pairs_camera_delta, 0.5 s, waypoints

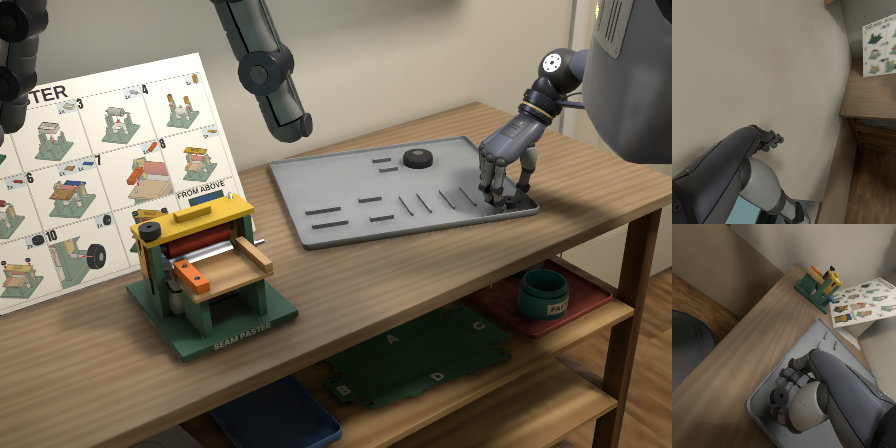R 285 -42 1290, 4 87 48, -88 26 -40, 24, tips 15 25 125, 23 66 126, 6 62 126, -10 41 66, -22 39 59. L -77 -44 302, 4 87 48, 99 2 -12, 96, tips 15 12 123, 21 -106 124, 4 -106 125, -13 -107 122, -28 -104 102. Base. Camera 619, -4 -87 -48

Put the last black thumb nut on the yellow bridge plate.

R: position x=+0 y=+0 z=+0 grip=-3 thumb thumb_x=+0 thumb_y=+1 thumb_z=-1 index index_x=+0 index_y=-7 index_z=+0 middle middle_x=+0 middle_y=+1 middle_z=-1 ring ring_x=+0 ring_y=+0 ring_z=+0 little little_x=+0 little_y=+0 little_z=-1 | L: position x=+0 y=+0 z=+0 | base forward=+0 left=+0 turn_left=+0.0
